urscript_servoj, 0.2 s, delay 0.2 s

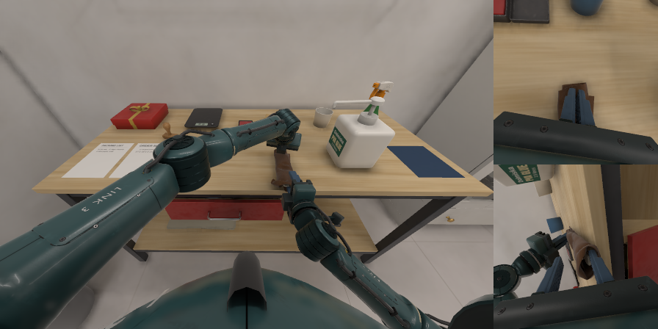R joints 5 27 -41 133 -33 -69 144, 454 -139 787, 96 -1 -27, -27 1 -96, 46. L joints 82 -18 -90 33 62 -61 -138, 641 -140 769, 51 -14 -85, -27 -96 0, 4. Torso joints 234. Base. Head 0 42. Camera 113 0 1169, 74 0 -67, 0 -100 0
servoj([0.0824, 0.4770, -0.7202, 2.3261, -0.5751, -1.1962, 2.5104]) # right
rq_move(148) # right
servoj([1.4372, -0.3199, -1.5646, 0.5833, 1.0907, -1.0571, -2.4022]) # left
rq_move(245) # left
set_torso([0.234])
set_base([0.000, 0.000, 0.0000])
set_head([0.0003, 0.7342])

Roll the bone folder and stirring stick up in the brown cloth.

servoj([0.0959, 0.4741, -0.7108, 2.3099, -0.5596, -1.1869, 2.5073]) # right
servoj([1.4367, -0.3209, -1.5645, 0.5809, 1.0913, -1.0565, -2.4036]) # left
rq_move(239) # left
set_base([0.000, 0.000, 0.0001])
set_head([-0.0026, 0.7342])
